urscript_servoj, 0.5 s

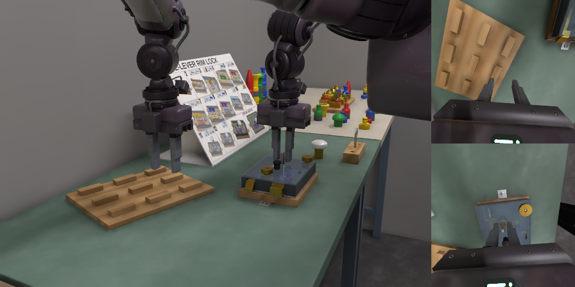R joints 105 6 -113 106 -66 8 79, 371 29 919, 0 0 -100, -94 -35 0, 17. L joints 113 59 -123 109 -74 7 70, 446 297 943, 0 -1 -100, -93 -37 1, 39. Torso joints 747. Base. Camera -214 708 1208, 74 -61 -28, -64 -77 -2
servoj([1.8263, 0.0996, -1.9650, 1.8574, -1.1494, 0.1368, 1.3772]) # right
rq_move(216) # right
servoj([1.9795, 1.0294, -2.1551, 1.9068, -1.2830, 0.1233, 1.2150]) # left
rq_move(165) # left
set_torso([0.747])
set_base([0.000, 0.000, 0.0000])

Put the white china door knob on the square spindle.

servoj([1.8691, 0.1128, -1.9497, 1.8790, -1.1564, 0.1749, 1.3872]) # right
rq_move(225) # right
servoj([1.9776, 1.0289, -2.1559, 1.9070, -1.2808, 0.1214, 1.2155]) # left
set_torso([0.748])
